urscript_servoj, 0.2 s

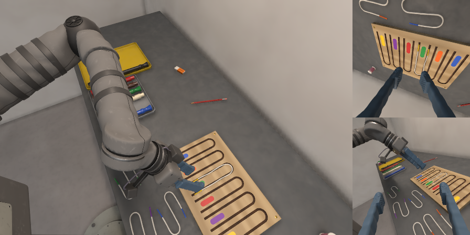R joints -19 36 35 137 -96 90 -63, 347 -235 205, 38 88 -26, 89 -43 -14, 124. L joints 95 26 -95 122 -144 86 -103, 494 -30 155, 46 -28 -84, 8 96 -27, 40. Camera 399 -133 667, 24 49 -83, 88 -47 -2
servoj([-0.3248, 0.6296, 0.6064, 2.3914, -1.6708, 1.5715, -1.1011]) # right
rq_move(0) # right
servoj([1.6579, 0.4471, -1.6630, 2.1300, -2.5117, 1.5071, -1.8014]) # left
rq_move(172) # left

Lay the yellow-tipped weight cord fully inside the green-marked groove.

servoj([-0.3243, 0.6306, 0.6059, 2.3917, -1.6718, 1.5713, -1.0999]) # right
servoj([1.6650, 0.4659, -1.6639, 2.1758, -2.5526, 1.5098, -1.7677]) # left
